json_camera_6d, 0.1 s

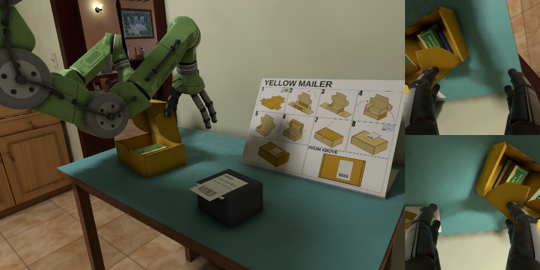R -38 -60 901, 4 81 59, -86 -27 43, 126, tips 18 -74 147, 18 71 148, -18 74 146, -18 -74 147. L -253 -124 1163, 38 91 18, -29 -7 96, 126, tips 18 74 147, 18 -70 148, -18 -74 146, -18 74 147. Base. Camera 388, -8 -95 -29
{"right": {"position": [-0.038, -0.060, 0.901], "rotation": [-0.506, 0.524, -0.685, -0.862, -0.272, 0.428], "gripper": 0.126, "thumb": [0.018, -0.074, 0.147], "index": [0.018, 0.071, 0.148], "middle": [-0.018, 0.074, 0.146], "ring": [-0.018, -0.074, 0.147]}, "left": {"position": [-0.253, -0.124, 1.163], "rotation": [-0.879, 0.417, -0.233, -0.285, -0.066, 0.956], "gripper": 0.126, "thumb": [0.018, 0.074, 0.147], "index": [0.018, -0.070, 0.148], "middle": [-0.018, -0.074, 0.146], "ring": [-0.018, 0.074, 0.147]}, "base": [0.000, 0.000, 0.000]}

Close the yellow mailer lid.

{"right": {"position": [-0.053, -0.048, 0.892], "rotation": [-0.507, 0.522, -0.685, -0.861, -0.274, 0.429], "gripper": 0.126, "thumb": [0.018, -0.074, 0.147], "index": [0.018, 0.078, 0.145], "middle": [-0.018, 0.074, 0.146], "ring": [-0.018, -0.074, 0.147]}, "left": {"position": [-0.268, -0.112, 1.153], "rotation": [-0.879, 0.415, -0.234, -0.285, -0.064, 0.956], "gripper": 0.126, "thumb": [0.018, 0.074, 0.147], "index": [0.018, -0.078, 0.145], "middle": [-0.018, -0.074, 0.146], "ring": [-0.018, 0.074, 0.147]}, "base": [0.000, 0.000, 0.000]}
